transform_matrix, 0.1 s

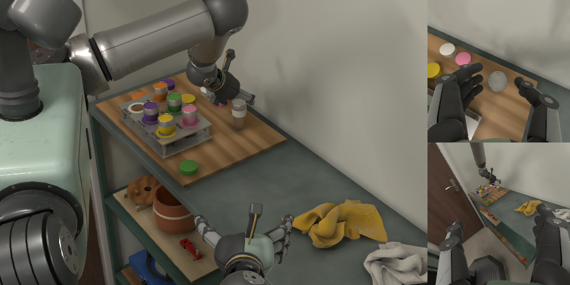R 386 -44 317, 15 94 -30, 97 -19 -13, 126, tips 0 -75 145, 23 74 147, 0 74 147, -23 74 147. L 488 692 116, 46 55 -70, 77 -64 1, 57, tips 0 38 145, 23 -37 147, 0 -37 146, -23 -37 146. Base. Camera 247 -916 1122, 9 81 -58, 99 -12 -2
right matrix: 0.179 0.973 0.147 0.386 0.277 -0.193 0.941 -0.044 0.944 -0.128 -0.304 0.317; gripper: 0.126; thumb: 0.000 -0.075 0.145; index: 0.023 0.074 0.147; middle: 0.000 0.074 0.147; ring: -0.023 0.074 0.147
left matrix: 0.446 0.766 0.463 0.488 0.537 -0.643 0.546 0.692 0.716 0.005 -0.698 0.116; gripper: 0.057; thumb: 0.000 0.038 0.145; index: 0.023 -0.037 0.147; middle: 0.000 -0.037 0.146; ring: -0.023 -0.037 0.146
base: 0.000 0.000 0.000

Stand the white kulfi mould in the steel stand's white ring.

right matrix: 0.178 0.973 0.147 0.386 0.277 -0.193 0.941 -0.044 0.944 -0.127 -0.304 0.318
left matrix: 0.446 0.766 0.464 0.487 0.536 -0.643 0.547 0.692 0.717 0.005 -0.697 0.100; gripper: 0.054; thumb: 0.000 0.036 0.145; index: 0.023 -0.036 0.147; middle: 0.000 -0.036 0.146; ring: -0.023 -0.036 0.147
